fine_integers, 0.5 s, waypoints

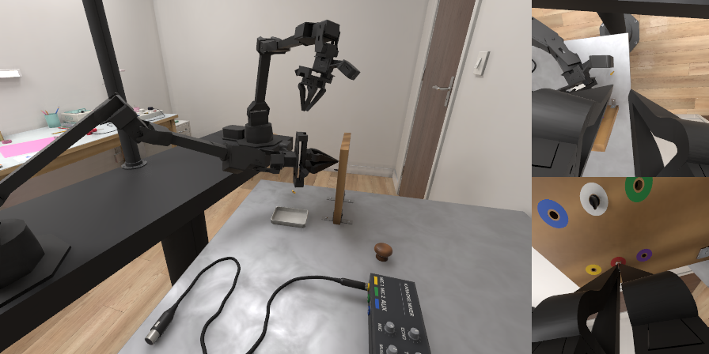R 510 121 932, 85 53 -4, -5 0 -100, 1. L 401 194 1056, -20 -15 -97, 13 98 -18, 20. Camera 683 -535 1188, -46 78 -42, 87 50 -3
51010,12145,93214,-14455,8239,-7582,114,40113,19415,105632,-2212,-29295,2455,1993

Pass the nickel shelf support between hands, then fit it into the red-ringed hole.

51200,12169,93227,-14459,8123,-7448,0,40115,19423,105632,-2225,-29303,2450,1977
